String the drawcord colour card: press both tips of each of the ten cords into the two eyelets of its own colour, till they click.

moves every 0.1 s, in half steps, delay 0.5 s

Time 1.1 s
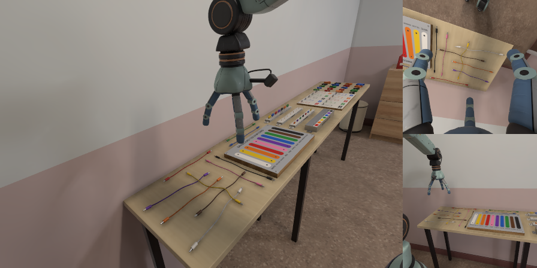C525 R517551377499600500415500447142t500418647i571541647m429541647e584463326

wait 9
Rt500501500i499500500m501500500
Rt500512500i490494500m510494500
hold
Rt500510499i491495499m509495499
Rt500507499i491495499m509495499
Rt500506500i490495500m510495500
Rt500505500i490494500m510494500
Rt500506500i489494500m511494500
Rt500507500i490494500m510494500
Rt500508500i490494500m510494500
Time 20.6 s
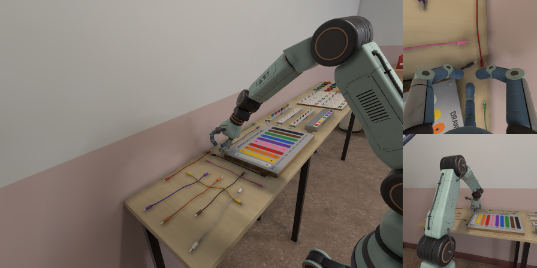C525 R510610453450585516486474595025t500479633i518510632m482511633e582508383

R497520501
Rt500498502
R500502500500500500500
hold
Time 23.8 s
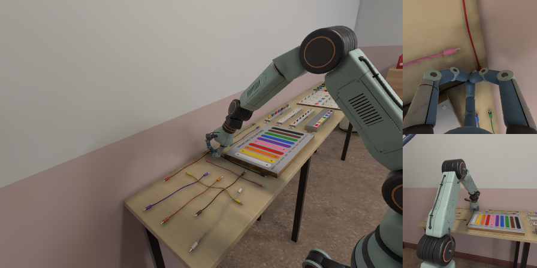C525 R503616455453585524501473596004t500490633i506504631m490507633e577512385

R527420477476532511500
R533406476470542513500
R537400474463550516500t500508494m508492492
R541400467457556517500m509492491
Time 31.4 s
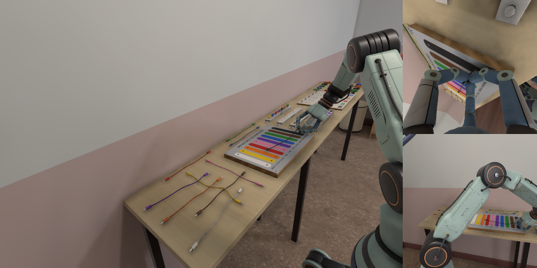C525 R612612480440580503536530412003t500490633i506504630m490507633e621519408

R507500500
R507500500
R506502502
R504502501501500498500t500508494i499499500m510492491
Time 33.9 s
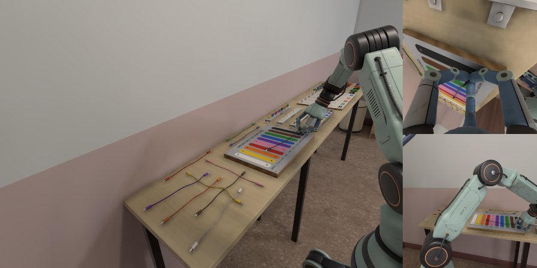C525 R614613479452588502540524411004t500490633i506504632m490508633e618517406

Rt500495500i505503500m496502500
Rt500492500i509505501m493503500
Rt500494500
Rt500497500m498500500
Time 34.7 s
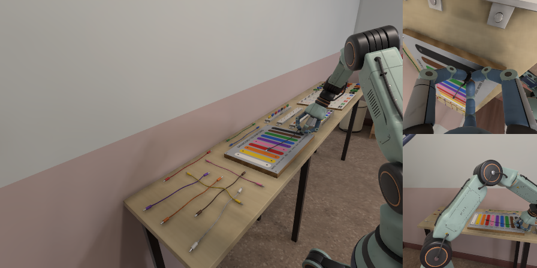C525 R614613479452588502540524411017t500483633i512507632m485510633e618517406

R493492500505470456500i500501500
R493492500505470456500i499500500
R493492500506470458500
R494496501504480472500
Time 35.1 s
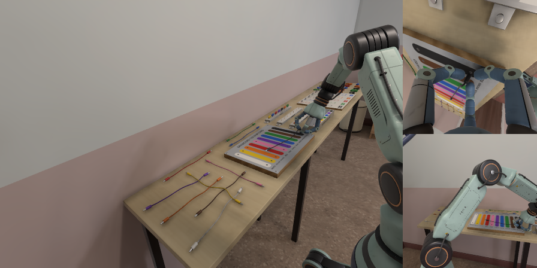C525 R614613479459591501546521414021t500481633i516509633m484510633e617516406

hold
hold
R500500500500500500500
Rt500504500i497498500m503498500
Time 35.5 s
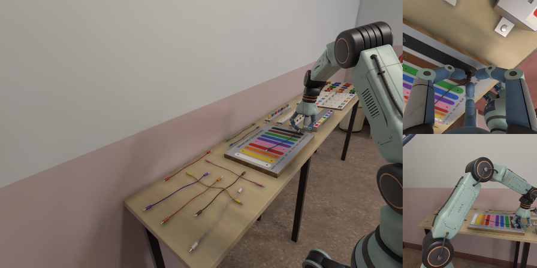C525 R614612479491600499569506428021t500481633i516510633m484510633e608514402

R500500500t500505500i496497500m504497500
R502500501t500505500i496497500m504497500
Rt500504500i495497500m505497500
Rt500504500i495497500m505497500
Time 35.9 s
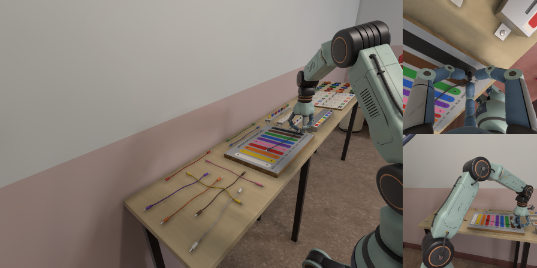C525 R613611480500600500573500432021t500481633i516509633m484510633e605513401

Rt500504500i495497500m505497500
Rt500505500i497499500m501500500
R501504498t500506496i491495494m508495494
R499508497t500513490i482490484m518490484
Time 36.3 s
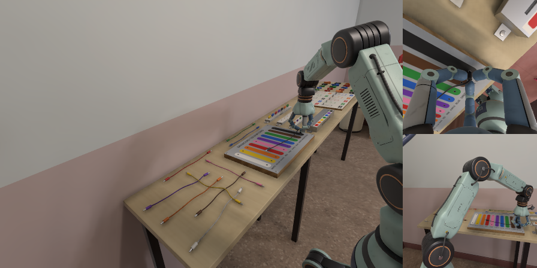C525 R613611480500600500573500432011t500487633i512507633m488507633e605513401

R499510497t500518484i475485473m525485474
R500510500t500519484m525485474
R500512500
R500516500
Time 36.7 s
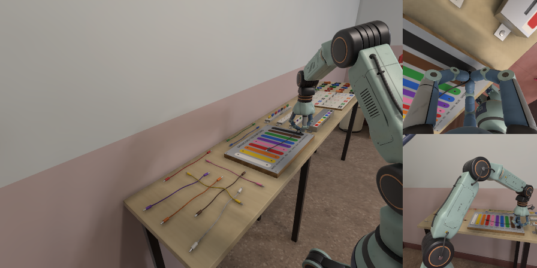C525 R614611480500600500573500432004t500491633i508505634m491506633e605513401

R500518500
R500518500
R500516500
R500518500
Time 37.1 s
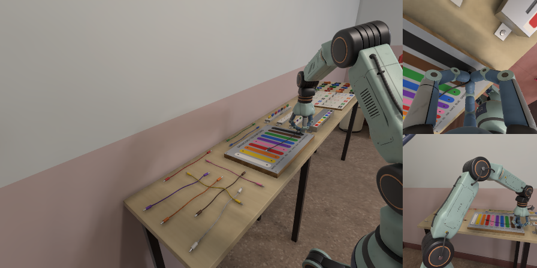C525 R613612479500600500573501432003t500491632i508505633m491505633e605513401

hold
hold
R501510498t500517486i477486477m524486477
R501502498t500508492i486492487m514491487
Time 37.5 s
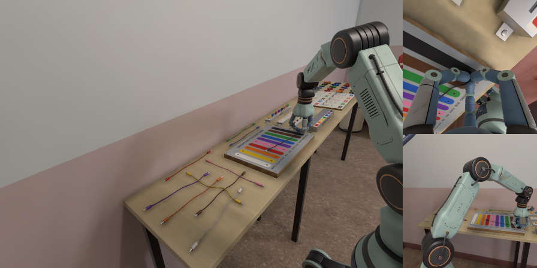C525 R613613479500600500573501432003t500491632i508505633m491505633e605513401

R500500500t500495499i502500497m499500497
R500498500t500489500i510505500m491505500
R500492500t500488501i511507500m490506500
R500488500i510506502m491506502
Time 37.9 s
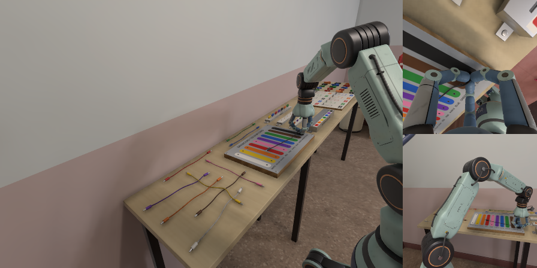C525 R613613479500600501573501432003t500491632i508505633m491505633e605513401

R500478500t500498501i504502501m497502501
R497466498500496500500i500500501
R485454490498474503500t500501500
R473450482497448508500i499500500
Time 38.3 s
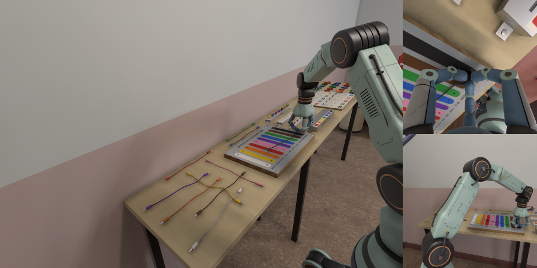C525 R613613479500600500573500432014t500484632i513507631m487507631e605513401

R464464479497426512500
R459480475496414514500
R460492474498408518500
R462498475501410520500
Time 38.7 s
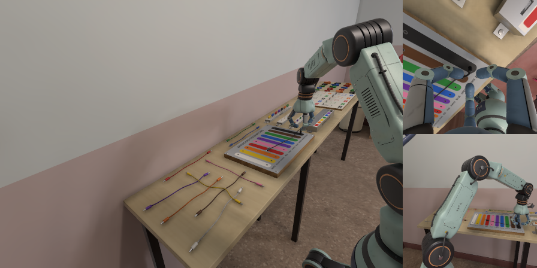C525 R613607479499600500576501435026t500479633i518510633m482510633e605512399

R463500476503410521500
R465500477505408522500
R467500478506410523500
R467500478508410524500
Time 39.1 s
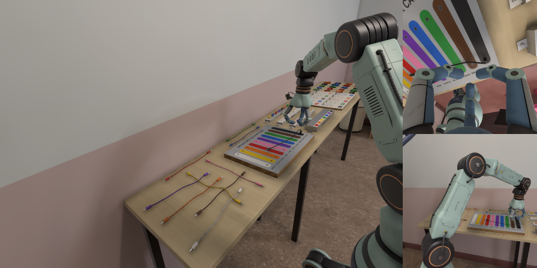C525 R603600473490599494599509495025t500479633i518510633m482510633e604508394

R467502478511412527500
R467502478513412528500
R467500478517414528500
R464500479518412531500
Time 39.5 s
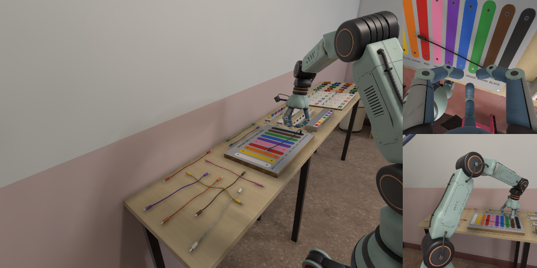C525 R595600468481597488577522559025t500479633i518510633m482510633e603508394

R465500477520414532500
R465502477521416533500
R462502475524416533500
R460502474526418534500
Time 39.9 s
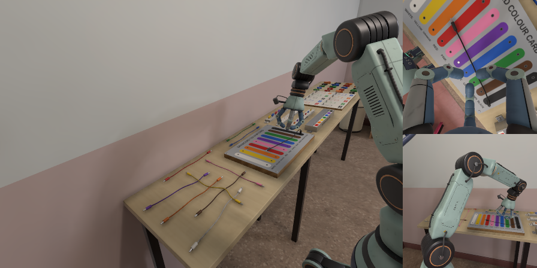C525 R588600463473595483527525593025t500479633i518510633m482510633e602508393

R458508472527422535500
R460514474526430534500
R472520481518452524500
R485522490510474514500
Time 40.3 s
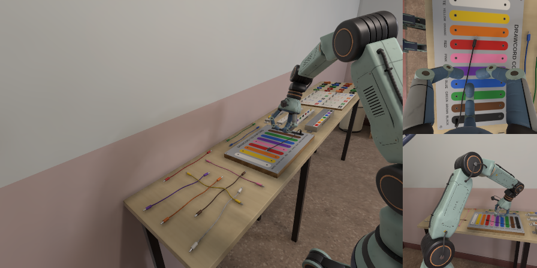C525 R580600458464590477461508592025t500479633i518510633m482510633e601508393

R495514497504490505500
hold
R500500500500500500500
hold
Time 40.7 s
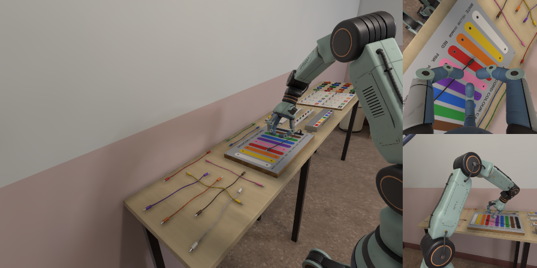C525 R571602452456586472421478557025t500479633i518510633m482510633e600508392

R498502499t500501500m501500500
R490512493t500505497i493496496m507496496
R479524488t500503500i498498500m503499500
R472534484t500507496i491494494m509495494
R474540485500498500500t500498501i501500501m499500501
R483534489t500499502i502501502m498501502
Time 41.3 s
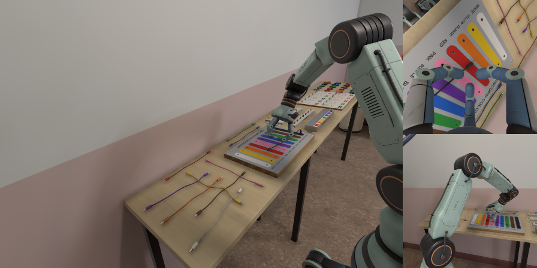C525 R570605451455585472418473550025t500479633i518510633m482510633e599509393

R495524497
R500512500
R500504500
hold
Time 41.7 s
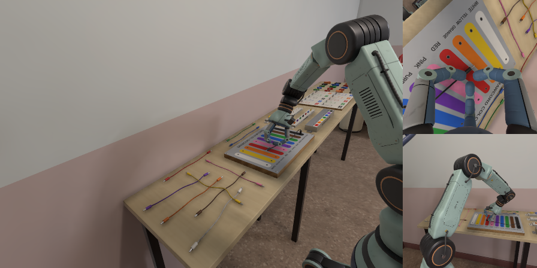C525 R565612448456585471417473549011t500485630i511506629m489507629e597510394

Rt500499500m499500500
Rt500505500i495498500m504498500
R497502501
Rt500505500i495498500m504497500
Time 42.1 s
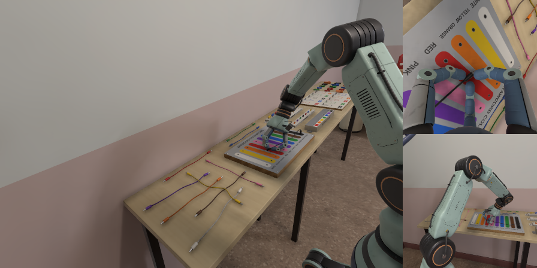C525 R564615448456585471417473549018t500483633i515508633m486509632e597511396

R500502500t500505500i495497500m504497500
Rt500502500i496497500m501499500
Rt500499500i495497500m499500500
Rt500502498i499499499m503497498
Rt500504497i497499498m506496496
Ri497498497
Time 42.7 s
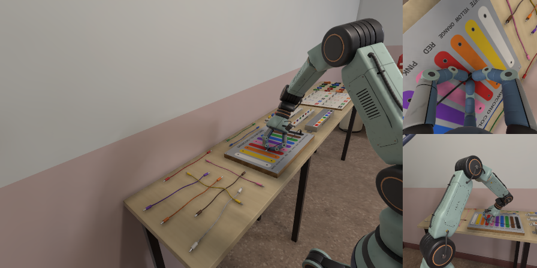C525 R564615448456585471417473549009t500488633i511507633m489507632e597511396

Rt500505497
Rm505495496
Rt500504498i501501502m503495497
hold
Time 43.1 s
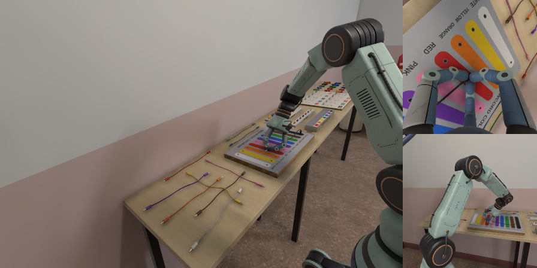C525 R564615448455585471417473549006t500488633i507504632m489507633e597511396

R503496502t500505496i500500501m505494495
R510486507t500506496i498499500m506493494
R522474514501500498500i498499499
R534460525502502494500
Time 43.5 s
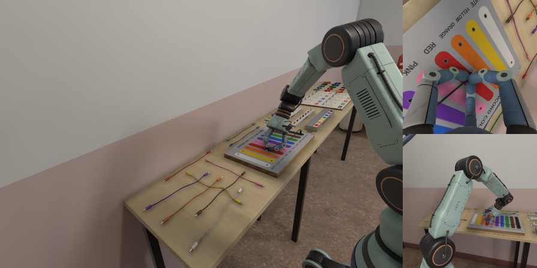C525 R564615448456585471417473549003t500489633i505503630m491508633e597511396

R542448538503504488500i499500500
R546440554506504480500
R545438570509506475500
R541440582513506470500t500507495i499499500m507491493
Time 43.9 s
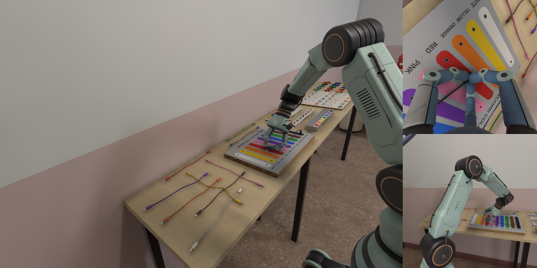C525 R565613449456585471417473549003t500489633i505503630m490508633e598510395

R541444587514508468500t500507494i498499499m508491492
R538448587515508467500t500508494m508490491
R541448587516508465500
R545454587516510465500
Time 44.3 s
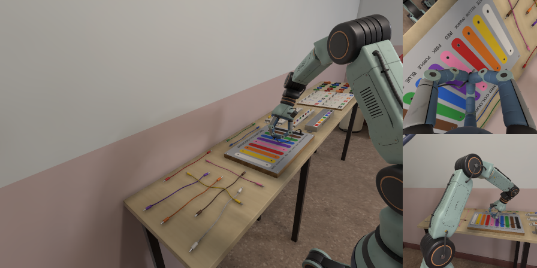C525 R574603457463589474416479550003t500489633i505503630m490508633e599509394

R551462586518510466500i498499500
R558470586519510464500
R564476581520508463500
R570484580521508464500
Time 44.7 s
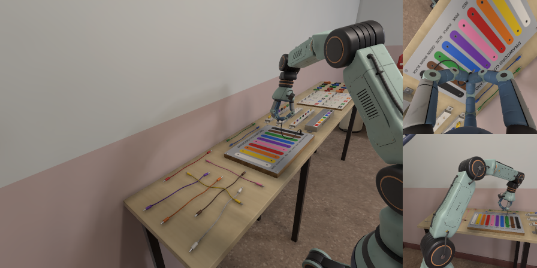C525 R584590475484597485416494554003t500489633i505503630m490508633e600513399

R575492578522508467500
R580498575522508467500
R572508569521508468500i499500501m508489491
R548524558520506470500
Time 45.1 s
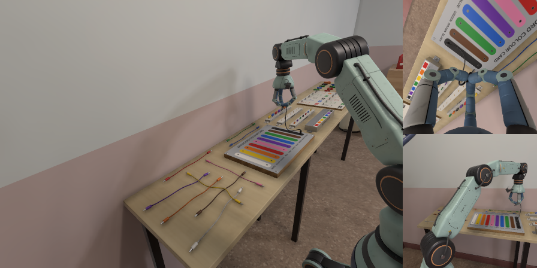C525 R596581494509600497421508561003t500489633i505503630m490507633e600522409

R510540533519506472500
R459552497519504474500
R420558469516502479500
R406560457512502486500
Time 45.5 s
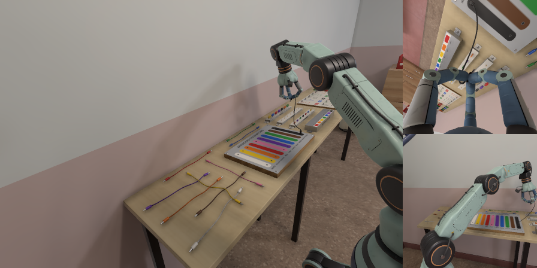C525 R613578511534594511429518568003t500489633i505503630m490507633e601534419

R412560459t500507494i501499501m508493493
R423558461501500498500
R437552465
R452548471500500500500
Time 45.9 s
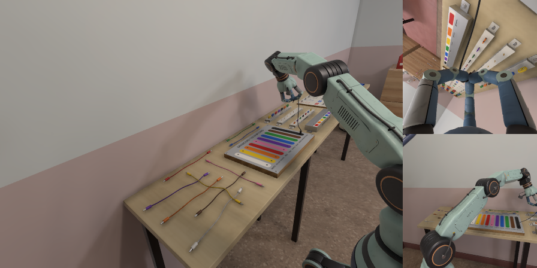C525 R614587517554581522437522575003t500489633i505504631m489506633e593533417

R469542475
R481532482
R489520488
R494510494
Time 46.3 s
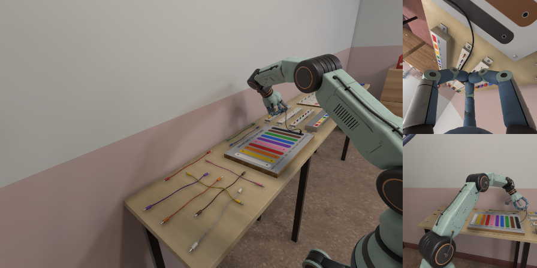C525 R598598510558577524439522576004t500489633i505503631m489506633e586532413

hold
hold
hold
hold
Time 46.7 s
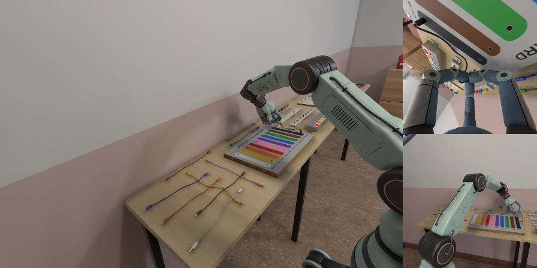C525 R590607504559577525439522576004t500489633i506503631m489506633e582532411

hold
hold
hold
hold
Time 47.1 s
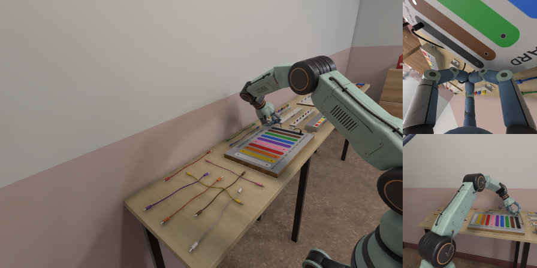C525 R589608504558577524439522576004t500489633i506503631m489506633e582532411

hold
Rm508494492
R500502500497500501500
R497512501487500501500
R496520502479498503500
R498520503484498502500
R499512502
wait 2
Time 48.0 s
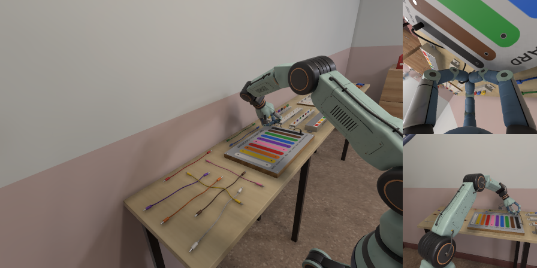C525 R589608504558578524439522576004t500489633i506503631m489506633e582532411

hold
hold
hold
R500498500m508494493
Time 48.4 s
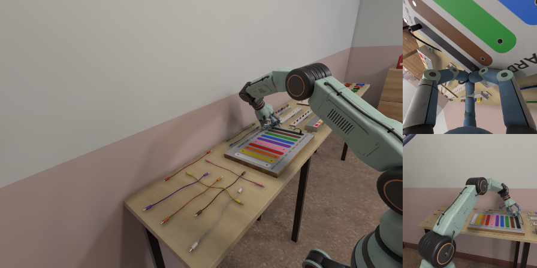C525 R589612504557580516438529573004t500489633i506503631m489506633e581538415

R502496501
R505496496
R507498493i498500500
R503500495
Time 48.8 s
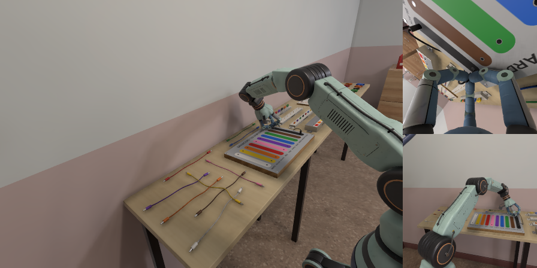C525 R589612504557580516438529573004t500489633i507503631m489506633e581538415

R501504498
R500506500
hold
R500502500
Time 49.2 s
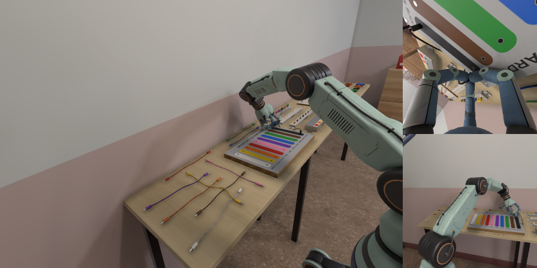C525 R589611504557580516438529573004t500489633i507503632m490507633e582537415

hold
hold
R500502500499500502500t500508494i497499499m510493492
R498502499498500503500t500508493i495498497m511492490
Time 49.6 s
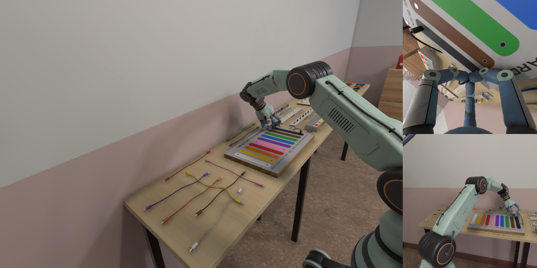C525 R589612503557580516438529573004t500489633i507504632m490507633e582536414

R497502501
R496502499t500506495i498499500m508494493
R497502498499500502500
Rt500507494i499499500m509493492
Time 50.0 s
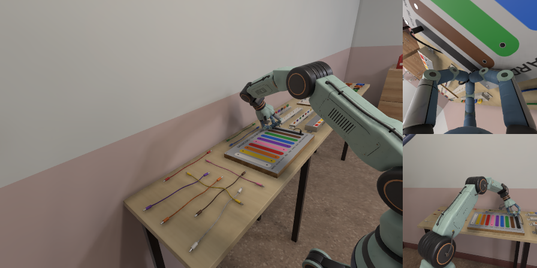C525 R589612503557580516438529573004t500489633i507504632m490507633e582536414

R499502497499500504500t500508494i498499499m510493491
R498502499499502509500t500509493i497498498m511492490
R499504502497502508500
R499504504497500508500
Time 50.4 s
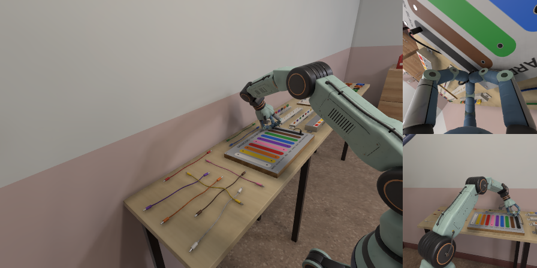C525 R589612503556581516438529573004t500489632i506504631m490507632e582537414

R499504502497498508500
R500504500497500508500
R501504498498500506500t500508494i498499499m509492491
R501504498498500506500i497498499m510491491
